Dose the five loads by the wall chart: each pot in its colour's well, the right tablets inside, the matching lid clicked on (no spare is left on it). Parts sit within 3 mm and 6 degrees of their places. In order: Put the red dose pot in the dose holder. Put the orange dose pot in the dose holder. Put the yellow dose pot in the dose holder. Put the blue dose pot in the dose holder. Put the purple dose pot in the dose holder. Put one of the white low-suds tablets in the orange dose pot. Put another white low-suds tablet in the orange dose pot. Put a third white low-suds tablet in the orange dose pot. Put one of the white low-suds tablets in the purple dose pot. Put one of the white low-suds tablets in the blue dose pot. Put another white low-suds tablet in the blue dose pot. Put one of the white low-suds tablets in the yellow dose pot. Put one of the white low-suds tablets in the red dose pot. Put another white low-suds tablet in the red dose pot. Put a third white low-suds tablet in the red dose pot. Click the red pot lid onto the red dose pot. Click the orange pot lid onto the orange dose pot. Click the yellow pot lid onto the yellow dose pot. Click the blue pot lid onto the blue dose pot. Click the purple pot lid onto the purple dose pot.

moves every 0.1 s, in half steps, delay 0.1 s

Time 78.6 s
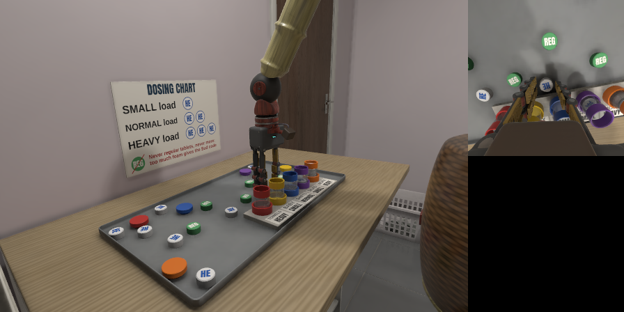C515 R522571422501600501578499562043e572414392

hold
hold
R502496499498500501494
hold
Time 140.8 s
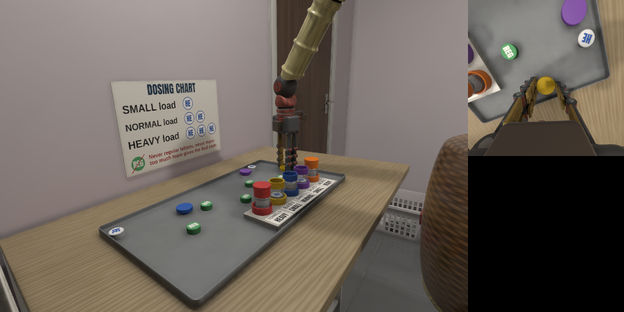C515 R545571476500600500452500588042e587422421

R491442463501504502500
R485440435500506500500
R480444413500508500500
R475452402497510499500
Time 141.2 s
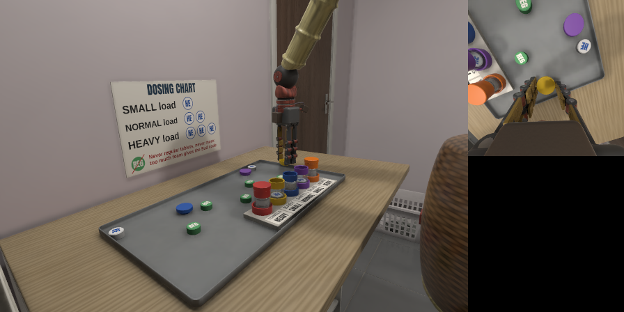C515 R543561469499600501454499589042e588414413

R474462398497510499500
R472468399497510499500
R474472398498512501500
R473474396498512501500
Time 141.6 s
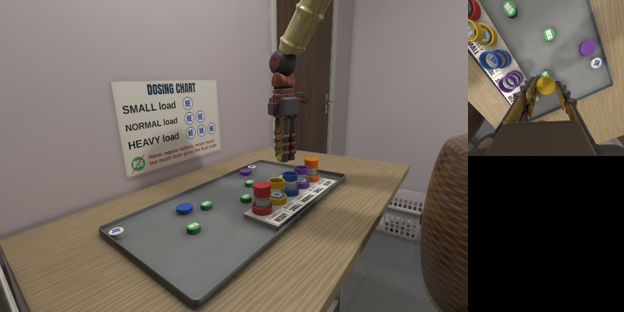C515 R537553449500600501461499592042e588405400

R475478396498510501500
R475482396498510501500
R475486396498512501500
R474490398497512499500
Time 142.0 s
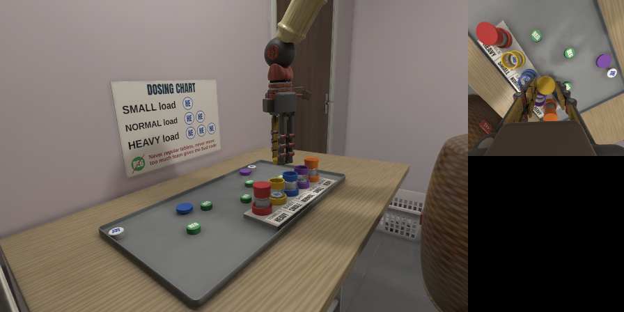C515 R531549427500600501468499595042e587400387

R477496410498510501500
R481502425498506501500
R490508452496504502500
R495510474
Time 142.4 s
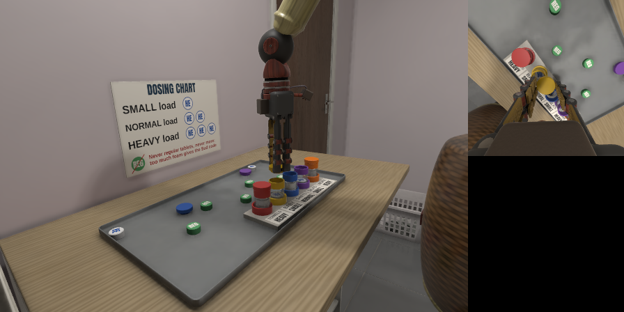C515 R526548408500600501475499597042e585398378

R501508491498502501500
R501500497
hold
hold
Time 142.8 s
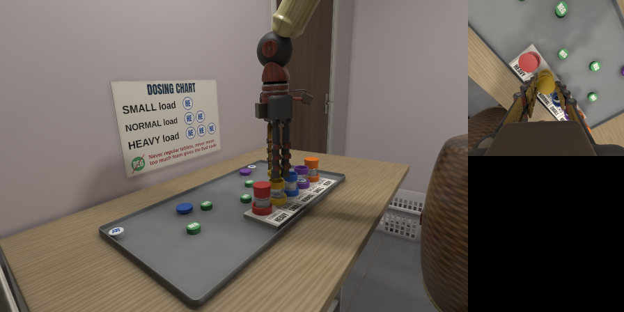C515 R525550405500600500476500597042e584399377

hold
R504504500
R504512500
R504516500
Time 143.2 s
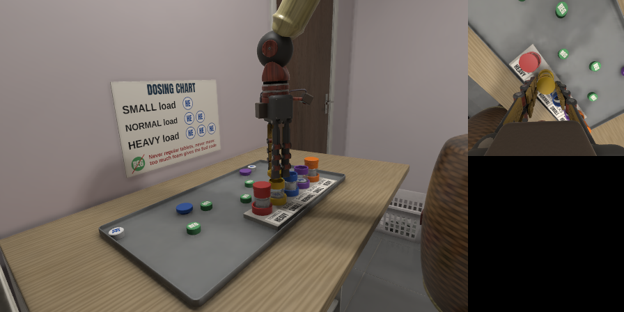C515 R525550405500600500476500597042e584399377

R502514499
R504512498
R506510498
R506516498
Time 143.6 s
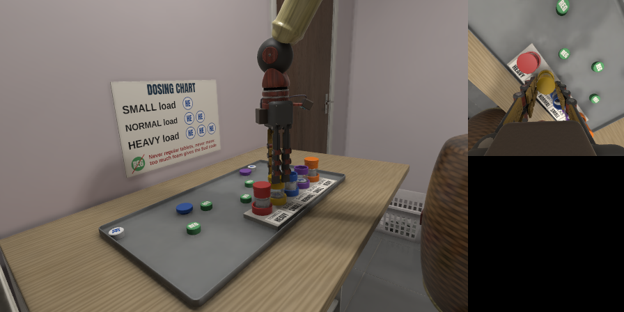C515 R525554405500600500476500597042e582400378

R507520497
R506522499
hold
R507522497
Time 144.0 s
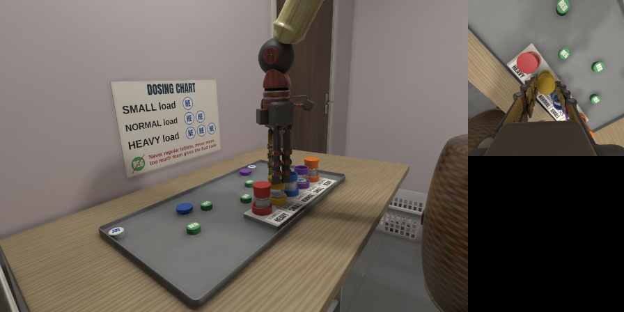C515 R525554405499600500476499597042e582401378

hold
hold
hold
R506506499
R504494500
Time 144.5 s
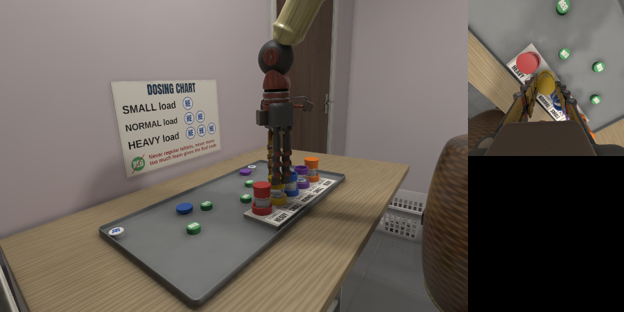C515 R525554405499600500476499597042e581401379

R504488500
R504484498
hold
hold
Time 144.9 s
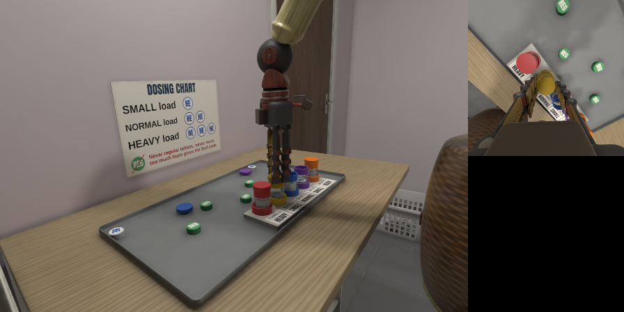C515 R525553405500600500476500597042e583400378

R504496500
hold
hold
hold
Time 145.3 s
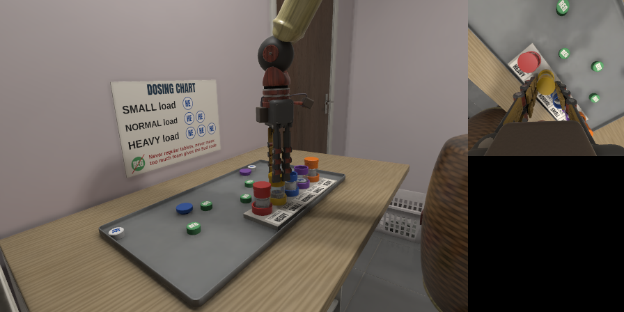C515 R525553405500600500476500597042e583400378

R502500499
R502504499500500500514
R503504501
R503500501
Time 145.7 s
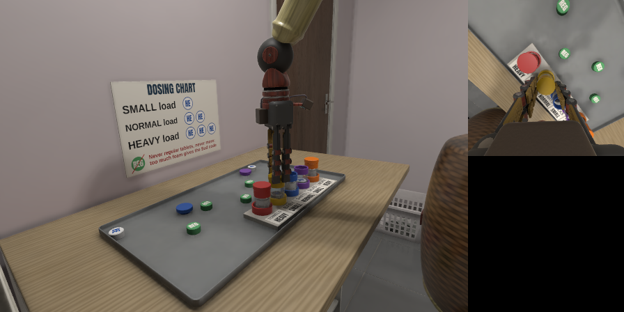C515 R525554405500600500476500597042e582400378

hold
hold
R504498498
hold
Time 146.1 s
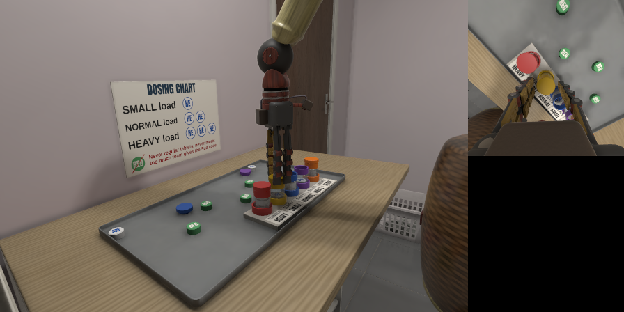C515 R525554405500600500476500597056e582401378

hold
hold
R500478500
R491460499
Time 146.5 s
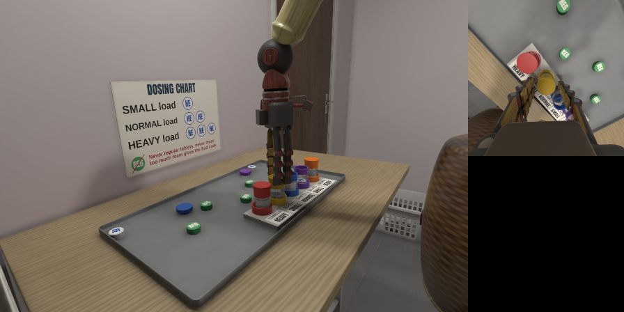C515 R525554405500600500476500597056e582401378

R461458500
R432472499
R408490498
R396506497
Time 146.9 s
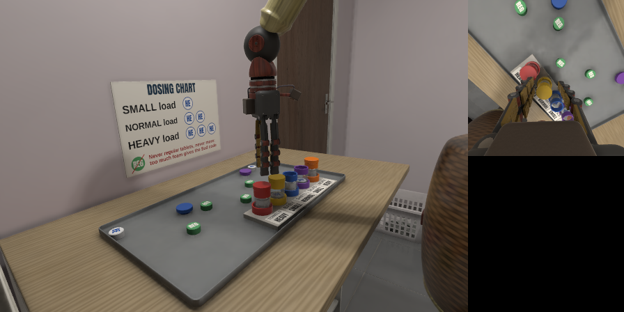C515 R515547404500600500476500597056e581400377

R394516496
R398520496
R401524497
R403528496
